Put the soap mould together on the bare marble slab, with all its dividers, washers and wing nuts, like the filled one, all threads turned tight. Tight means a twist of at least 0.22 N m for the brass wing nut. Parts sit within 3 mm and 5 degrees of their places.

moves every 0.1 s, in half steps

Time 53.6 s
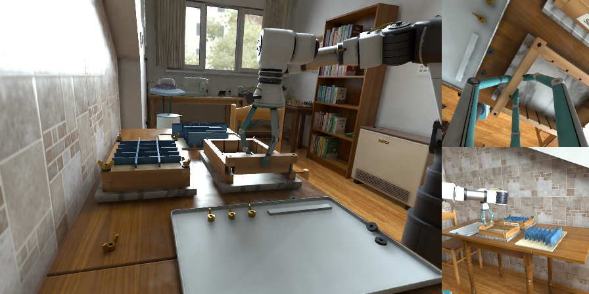C515 R533553414499600501473499596027t500483699i518511698m482511698e556485502

R504500497
hold
Rt500503500i499499502m501499501
Rt500505500i499499502m501499501
Rt500507499i498498502m501498501
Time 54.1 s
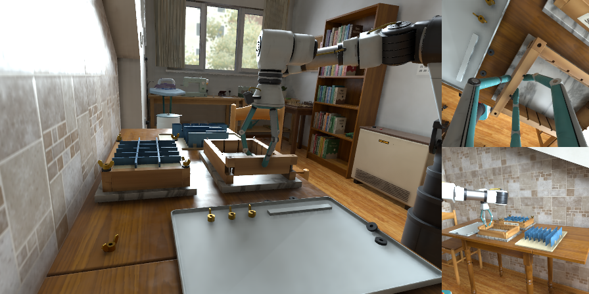C515 R533554414499600500473500596027t500482700i518512700m482511700e556485503

R505496497502500502500t500509498i498495500m501495500
R505490497509500506500t500509497i498492499m502492499
R505488497512500508500t500510496i498489496m502490497
hold
hold
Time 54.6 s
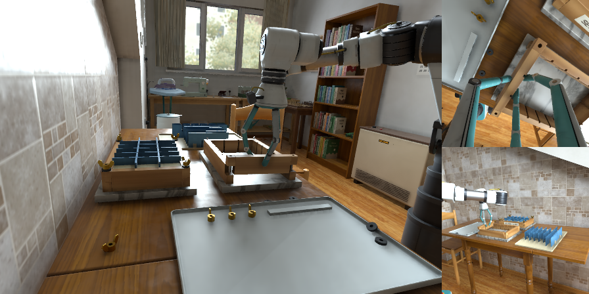C515 R533553414497600504473495596026t500484700i517512700m483512700e555485500

R504496499t500501499i500497499m500498499
R502498500502500498500t500503499i500496499m500497499
Rt500504499i500495499m500495499
R502500498499500494500t500507499i499493499m500493499
R502500498493500495500t500509499i499491499m500492499
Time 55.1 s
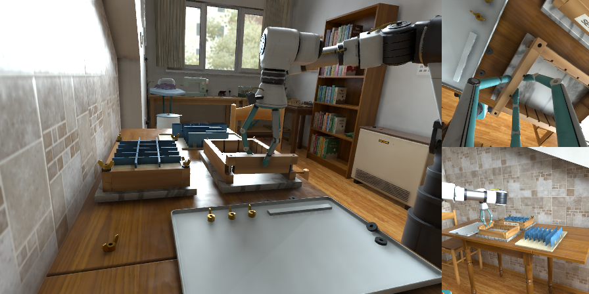C515 R533553414497600506473494596027t500482700i518512699m483512699e555486499

R502500500489500494500t500510498i499489499m500490499
R504502499
R504502499493500497500
hold
hold
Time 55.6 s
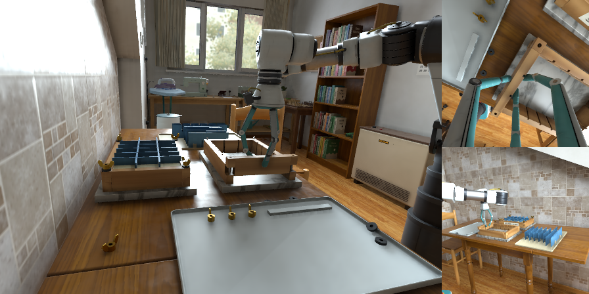C515 R533554414500600501474499596026t500483700i517512700m482511700e556485502

hold
R504514497498500500500
R502530500496500501500
R502534500
R502524500
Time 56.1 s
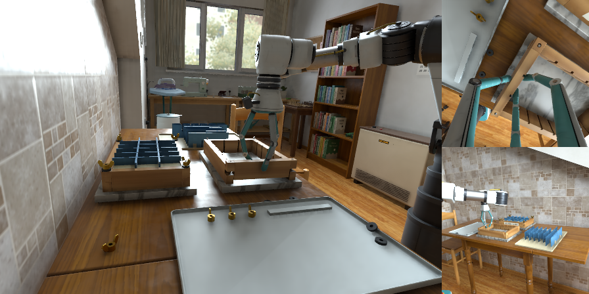C515 R533556414500600499474501597026t500483701i517511700m482511700e557486503

R504512497t500503498i500498499m501498499
Rt500504497i499497499m501497499
Rt500506496i499495498m502496499
Rt500507497i499493498m502493499
Rt500508498i499491498m502491499
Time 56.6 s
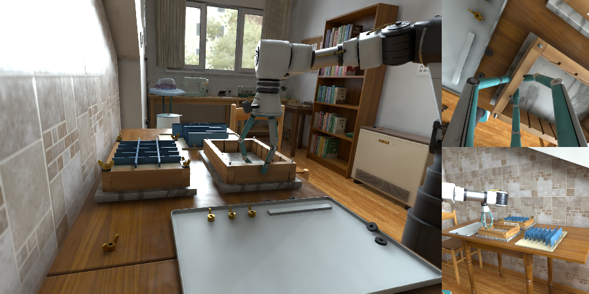C515 R533559414500600499474501596027t500483698i517512699m483512699e557487503

Rt500509499i499489499m502489499
Rt500505500i499495500m501495500
Rt500500499i500501500m500501500
Rt500499499i501501500m499501500
Rt500498499i502501500m498501500
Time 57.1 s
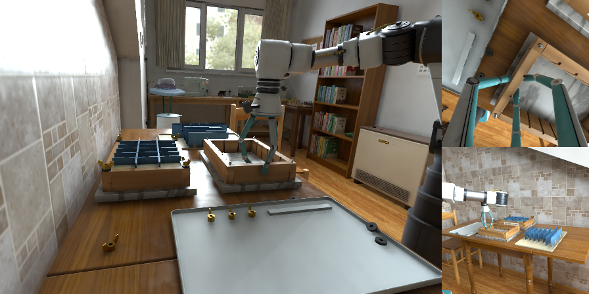C515 R533559414500600499474501596029t500482699i518514700m482514700e557487503

Rt500498500i503500500m497500500
Rt500497500i503501500m497501500
Rt500493500i506501499m494501499
Ri506501499m494500499
Rt500495501i504500500m496499500
Rm499499501
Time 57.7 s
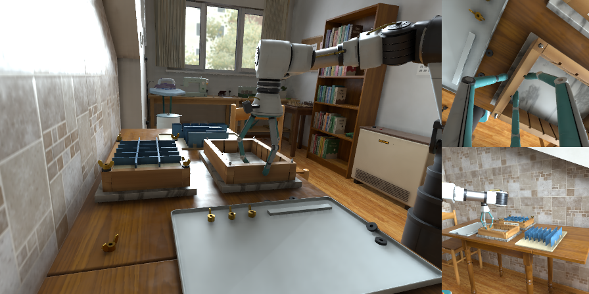C515 R533559414500600498474501596044t500473700i525515699m475514700e557487503

Ri499499501
Ri498498500m501499500
R502496502
Ri499499500
R501488504
R502474502
R502454502
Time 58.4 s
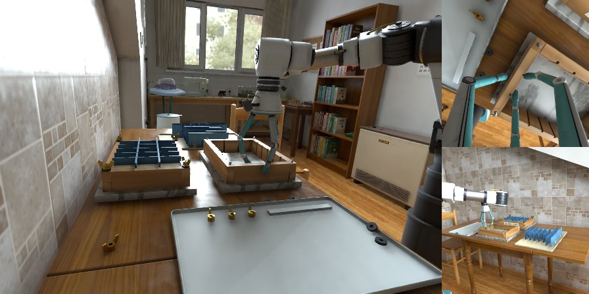C515 R533557414500600499474501596042t500473700i523514700m476514700e557486504

R502432500
R502432500e497474505
R502452502
hold
hold
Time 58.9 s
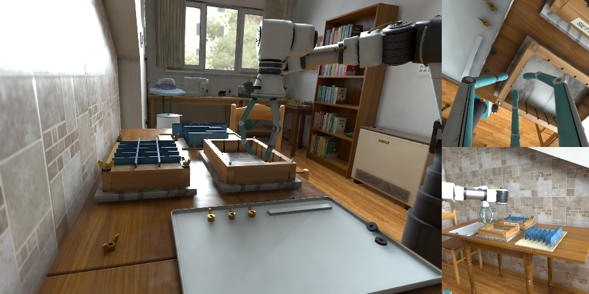C515 R533548414500600498474502596042t500473700i523514700m476514700e557482504

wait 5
R504500499
hold
hold
hold
hold
R501482522t500506500i496497500m505497500
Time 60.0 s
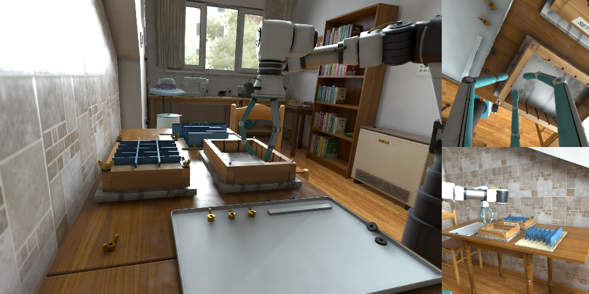C515 R533548414500600498474501596042t500473700i523514700m476514700e557482504

R500468549500502500500
R497466595500506500500t500506500i496497500m505497500
R497478629500508500500t500504500i496498500m504498500
R494490657500510500500t500509497i489494496m512494496
R495496669500510500500t500501500i498499500m502499500
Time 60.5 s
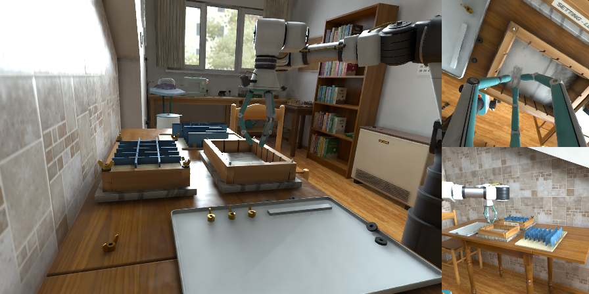C515 R532544433500600498477502597023t500483699i516509699m485509699e566475520

R496496673500510500500i500500501
R496496673500512500500
R495496671500512500500e610430587
R493496671502514500500e607438573
R493498671502514500500e603444560
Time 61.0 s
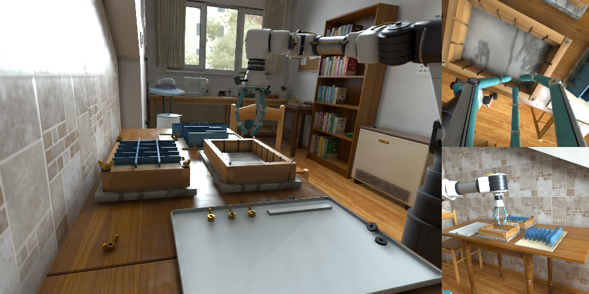C515 R531544468500600498485502599024t500482700i516509700m484509700e588461541

R494498673502514500500e601450552
R494498673500514500500
R496498673500514500500
R496498673502514500500
R496498673502514500500
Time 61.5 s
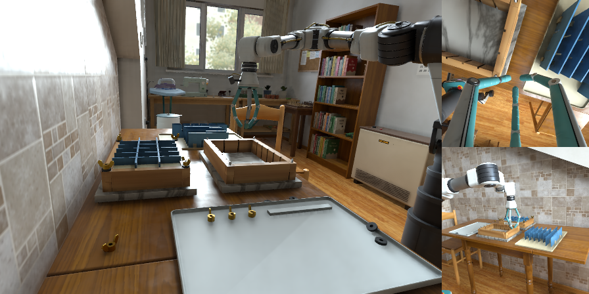C515 R529544503500600498495502600024t500482700i516509700m484509700e608451549

R494496673502514500500e554482515
R494496673502514502500e541492512
R493496671502512502500e531500510
R496498673502512502500
R496498673502512500500
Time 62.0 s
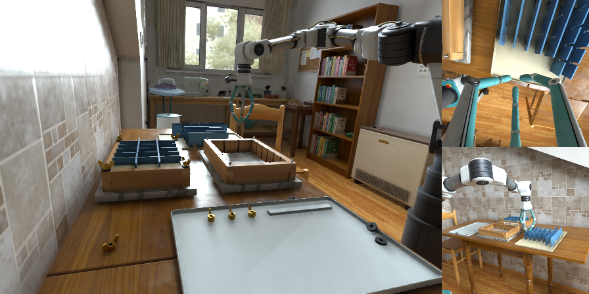C515 R528544535500600499504501600024t500482700i516509700m484509700e617448552

R496498673502512500500
R494498667502510500500
R495498659502510502500e473528498
R498498635e469530496
R498496607502506502500
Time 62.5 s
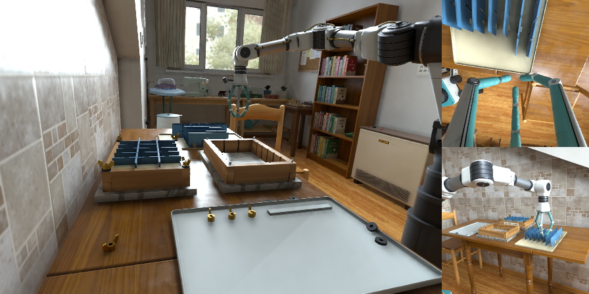C515 R527545569500600499511501599024t500482700i516509700m484509700e616451552

R500496566
R501496533
hold
hold
hold
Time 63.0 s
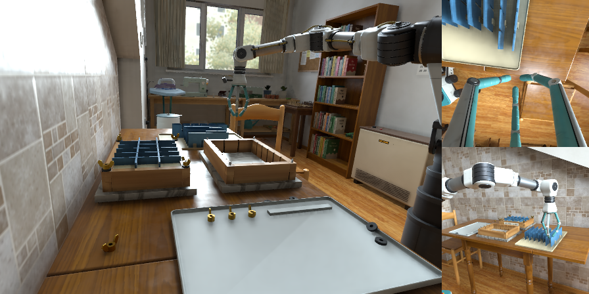C515 R526545581500600499513501599024t500482700i516509700m484509700e614452552

B499500501
B495496509
B486487523
B475477540
B466468555
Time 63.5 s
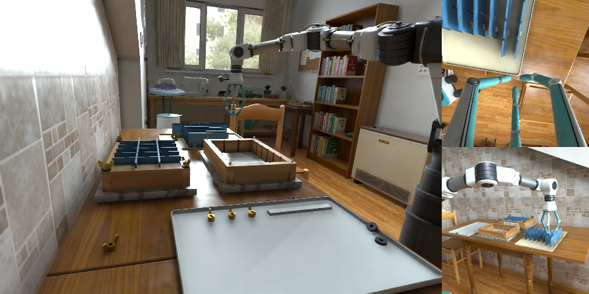C515 R522544578500600500509500600024t500482700i516509700m484509700e607452554

B461462565
B458458571
B458458571
B460462567
B465468558
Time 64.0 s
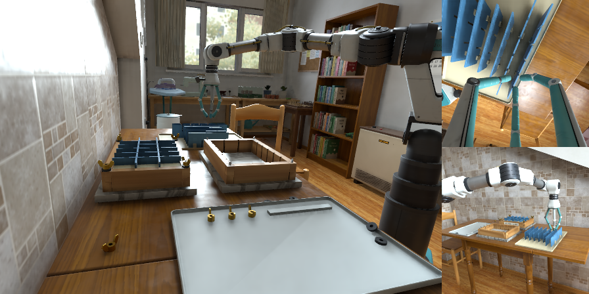C515 R492545565500600499485501599024t500482700i516509700m484509700e581453561

B473475545
B483484529
B493494513
hold
hold
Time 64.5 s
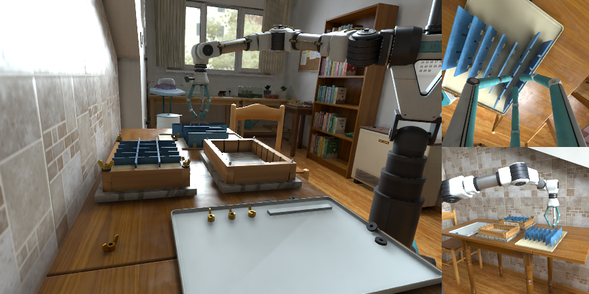C515 R480545555500600500474500597024t500482700i516509700m484509700e573451563

hold
hold
hold
hold
hold
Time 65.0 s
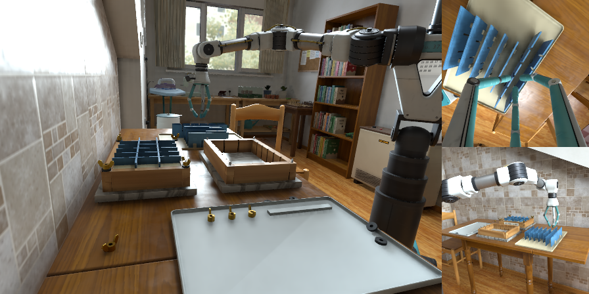C515 R480545555500600500474500597024t500482700i516509700m484509700e572452562

hold
hold
R506512499
R506528499
R508540498
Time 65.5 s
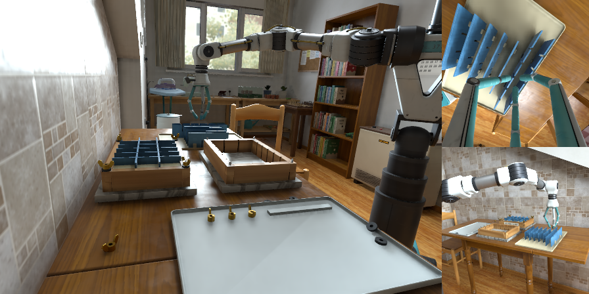C515 R480546555500600500474500597024t500482700i516509700m484509700e572452562

R508544498500500502500
R508542498
R506538499
R504532499
R504526499
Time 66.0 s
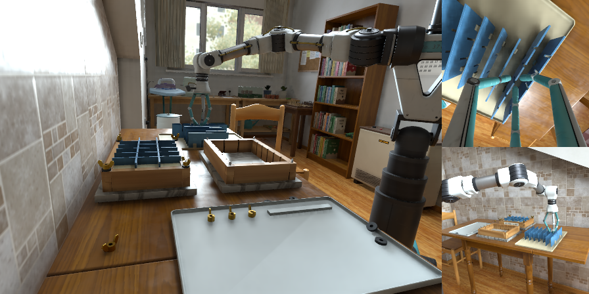C515 R481556555500600500474500597024t500482700i516509700m484509700e571454562

R504516501
hold
hold
hold
Rt500512500i495498500m505497500
hold
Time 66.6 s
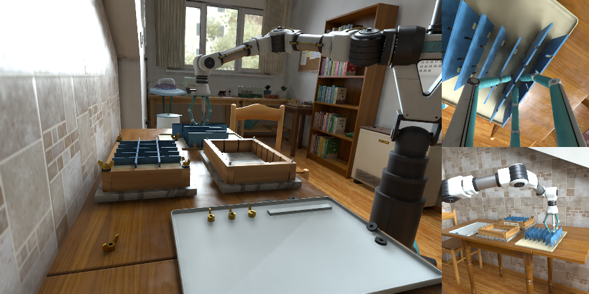C515 R481558555500600500474500597024t500482700i516509700m484509700e570454561

Ri496498500
hold
Rt500502499
Rt500503499i499499499
Rt500504498i499498499m502498499
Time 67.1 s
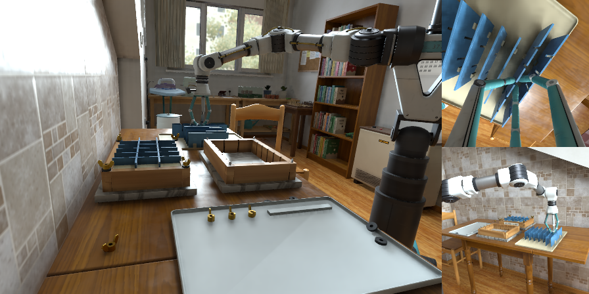C515 R481558555500600500474500597010t500493700i512507700m488507700e570454561

Rt500505499i499497499
Rm502497498
Rt500505499i499496499m502496498
hold
Rt500504498i499495499m502495499
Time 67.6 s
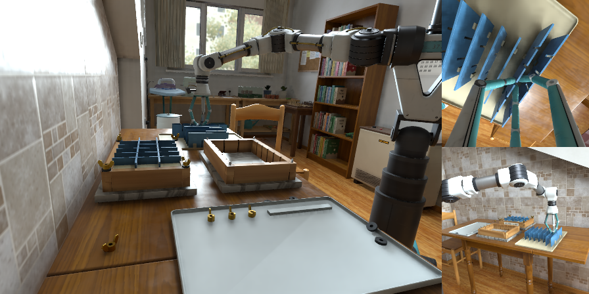C515 R481558555500600500474500597009t500494700i512507699m489507699e570454561

hold
hold
R504466499
R504432499
R505386495500498500500
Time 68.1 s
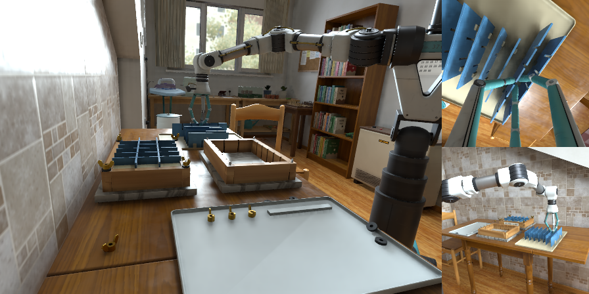C515 R481554555499600500474500597009t500493700i512506699m489506699e571453562

R511364485500494500500e512480508
R528376447500480500500e521480512
R550410406500466500500
R566450369500450500500
R574476349500442498500
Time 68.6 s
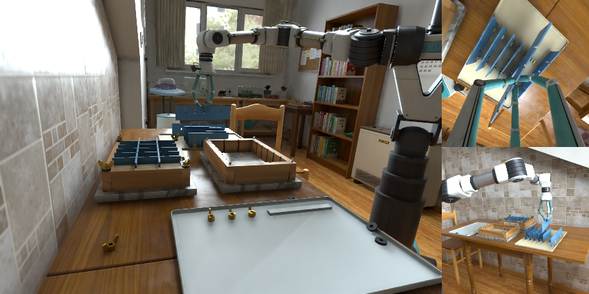C515 R487533543499600500459499591009t500493700i512506699m489506699e578447566

R578490345500436498500
R579496342500432498500e486508493
R579498342500428498500e479514488
R581498340500424498500e470518482
R579498340500424498500e460520474
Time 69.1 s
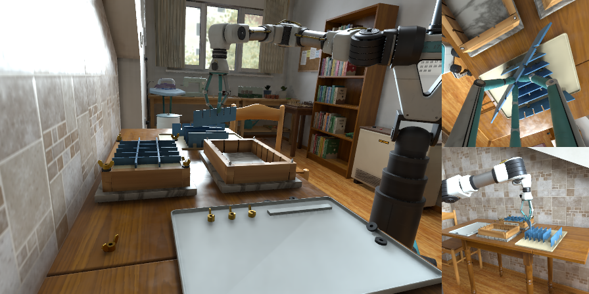C515 R502533511500600501421499562009t500493700i512506699m489506699e577447565

R579498340500424498500e453524469
R579498342498424498500
R579498342498426498500
R579498342498428498500
R579498342500432498500
